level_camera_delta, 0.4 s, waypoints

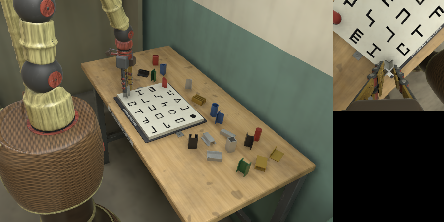R -159 799 1217, 0 100 0, -28 0 -96, 24. Base. Camera 876, 3 61 79, 100 -4 0

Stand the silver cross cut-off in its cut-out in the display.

R500512500500500500477 B500500500
